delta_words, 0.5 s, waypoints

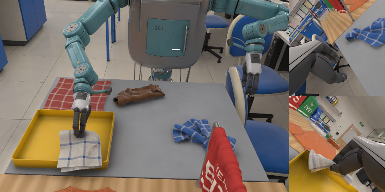R -173 588 635, -1 83 -56, -1 -56 -83, 0, tips 12 33 125, 17 48 125, 4 49 125. L 425 542 882, 0 100 -2, 2 2 100, 40, tips 15 -19 124, 21 -74 125, 5 -74 125. Base. Camera 685, 3 56 83, 100 -5 0

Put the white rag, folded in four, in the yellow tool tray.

R right 1 down 24 away 29 tipaway 1 close 1t505519494i503490495m500497498 L left 1 close 1t501501500i500500500m500500500 B500500500
